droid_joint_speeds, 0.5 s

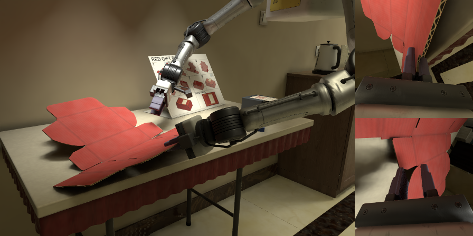R joints 53 26 -96 80 39 -17 -82, 545 -18 88, 42 62 -66, 13 68 72, 26. L joints 9 38 -30 78 106 -24 -166, 525 296 66, 68 -57 -46, -35 30 -89, 3. Torso joints 474. Base. Camera 621 1006 338, -15 -95 -27, -99 15 1

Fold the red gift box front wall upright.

[-0.15, 0.06, 0.22, 0.05, 0.09, -0.06, 0.27, 1.00, 0.19, 0.15, -0.37, 0.05, -0.43, 0.12, 0.65, 1.00, 0.000, 0.000, 0.000, 0.000]
